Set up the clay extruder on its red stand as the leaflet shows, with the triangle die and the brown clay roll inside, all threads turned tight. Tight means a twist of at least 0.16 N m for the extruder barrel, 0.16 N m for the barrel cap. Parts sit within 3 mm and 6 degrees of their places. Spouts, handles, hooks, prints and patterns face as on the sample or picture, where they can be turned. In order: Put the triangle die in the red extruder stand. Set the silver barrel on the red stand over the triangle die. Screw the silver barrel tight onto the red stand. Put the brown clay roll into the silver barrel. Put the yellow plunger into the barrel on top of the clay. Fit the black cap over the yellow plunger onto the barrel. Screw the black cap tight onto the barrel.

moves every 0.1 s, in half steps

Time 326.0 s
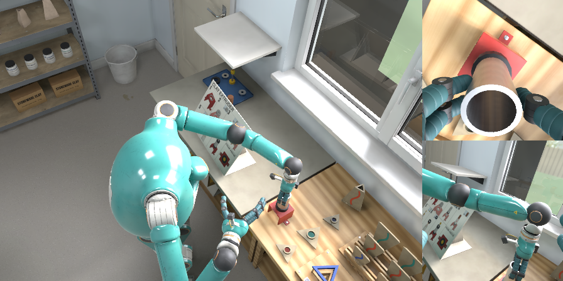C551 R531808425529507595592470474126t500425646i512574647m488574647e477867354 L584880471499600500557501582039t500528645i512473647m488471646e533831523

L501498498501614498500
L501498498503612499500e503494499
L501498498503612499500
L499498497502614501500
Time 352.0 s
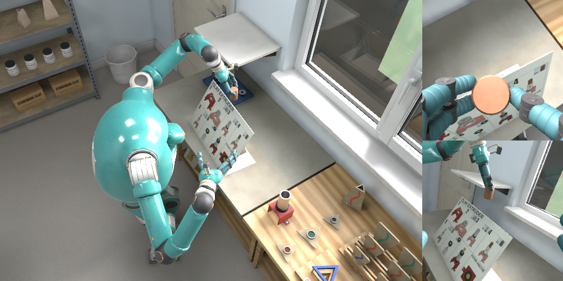C551 R508808477522507597594470481126t500425646i512574647m488574647e459867399 L529818577548588496493499400030t500523645i512476646m488476646e478798639

B517466451
B517466451
B516468454
B515471459
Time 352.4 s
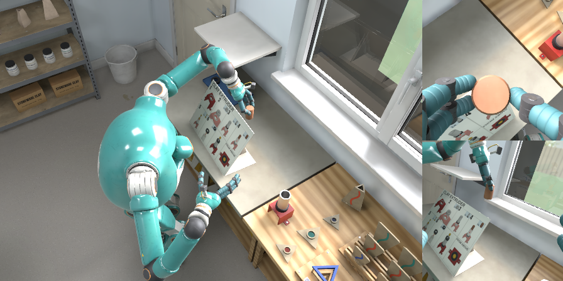C551 R510808448537507592589470466126t500425646i512574647m488574647e450867382 L547818543547588489477500403030t500523645i512476646m488476646e504798617

B513476465
B509482474
B506489484
hold
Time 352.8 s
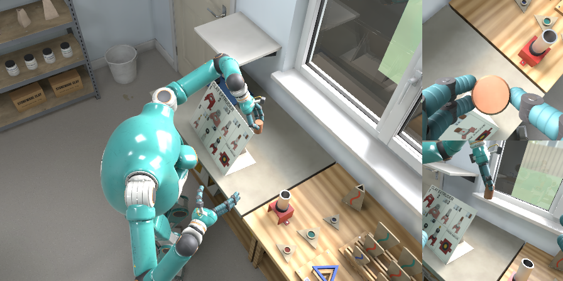C551 R509808433545507589586470459126t500425646i512574647m488574647e444867372 L554818525546588485469500405030t500523645i512476646m488476646e517798602

hold
L501502503 B500500500
L510514482500504500500
L521532458500506500500
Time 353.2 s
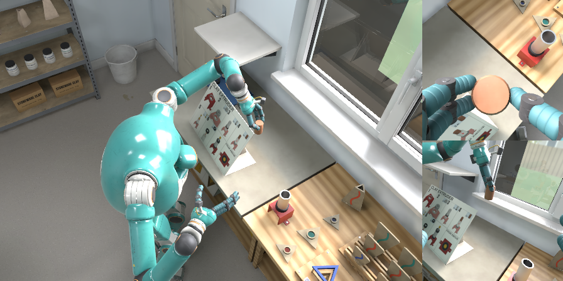C551 R508808434545507589586470459126t500425646i512574647m488574647e444867372 L554819524545588484468500405030t500523645i512476646m488476646e518798601

L533552439500508500500
L542562428500512500500
L547570419500514500500
L548572415500514500500
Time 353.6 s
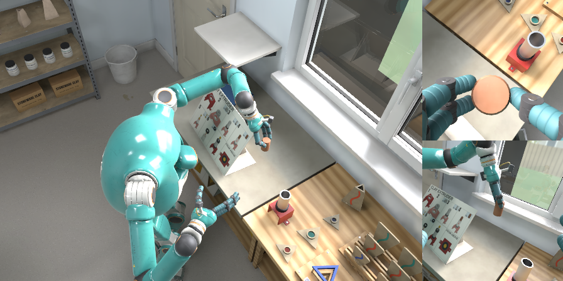C551 R509808433545507589586470459126t500425646i512574647m488574647e444867372 L563832509543588481460500408030t500523645i512476646m488476646e526806590

L549574413501514498500
L548572415499514497500
L543570422499514497500
L540568431499512497500
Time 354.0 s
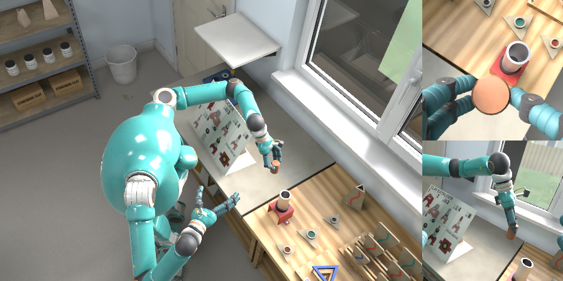C551 R509808433545507589586470459126t500425646i512574647m488574647e444867372 L572848490541588476451500413030t500523645i512476646m488476646e531814575

L530556449499508497500
L519540470500504500500
L509520486500502500500
hold
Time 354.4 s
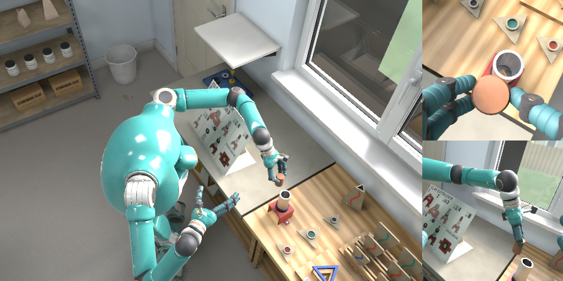C551 R509808433545507589586470459126t500425646i512574647m488574647e444867372 L577858482540588475448500415030t500523645i512476646m488476646e532819568

L498500499
hold
L501500498
L509500486
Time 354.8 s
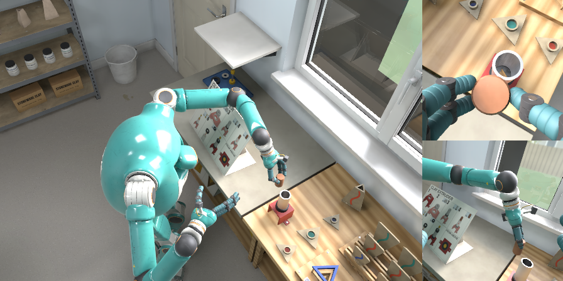C551 R509808433545507589586470459126t500425646i512574647m488574647e444867372 L577858482541588475447500415030t500523645i512476646m488476646e532819568

L519502470501500503500
L524504460
L526504456501500503500
L520508465502500501500
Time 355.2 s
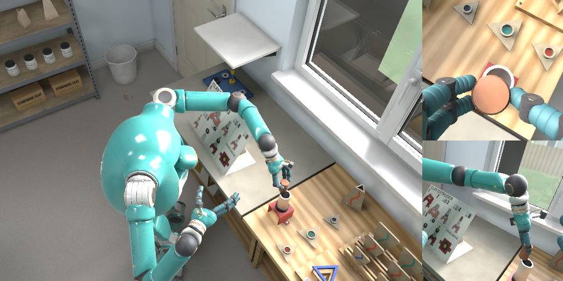C551 R509808433545507589586470459126t500425646i512574647m488574647e444867372 L581859475539589475447500415030t500523645i512476646m488476646e533819558

L515512475502500501500
L506514487
L501516496
L500522500
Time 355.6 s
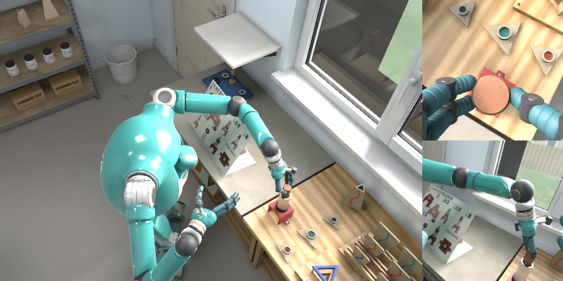C551 R509808433545507589586470459126t500425646i512574647m488574647e444867372 L583862471538589476447500415030t500523645i512476646m488476646e533820554

L500526500
L500528500
L499528502
L499522502
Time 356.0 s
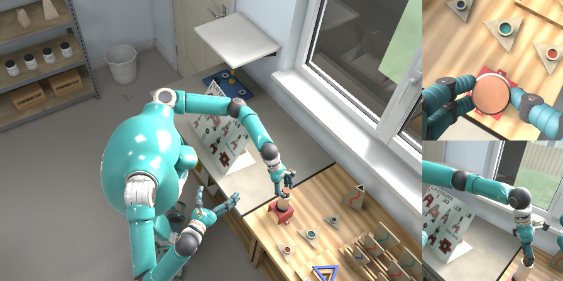C551 R509808433545507589586470459126t500425646i512574647m488574647e444867372 L583868471538589476447500415030t500523645i512476646m488476646e533823554

L500514500
L500506500
hold
hold
Lt500493498i500505499m500506498
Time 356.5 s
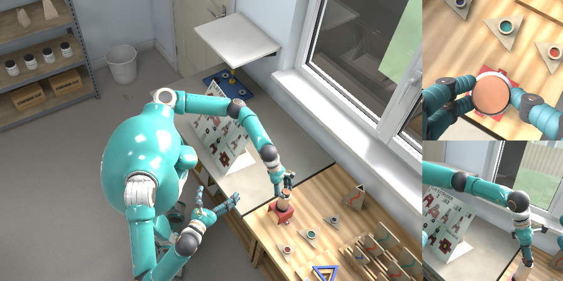C551 R509808433545507589586470459126t500425646i512574647m488574647e444867372 L583870471539589476447500415030t500523645i512476646m488476646e533824554

Lt500498500i500502500m500502500
L500500500t500501500i500499500m500499500
Lt500502500i500498500m500498500
Lt500503500i500496500m500497500
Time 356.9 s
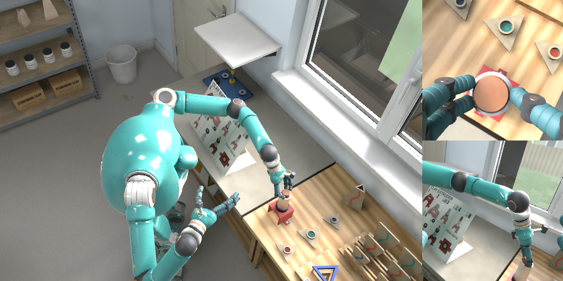C551 R509808433545507589586470459126t500425646i512574647m488574647e444867372 L583870471539589476447500415034t500525645i512475646m488475647e533824554

Lt500504500i500495500m500495500
Lt500505500i500496500
hold
L499498502
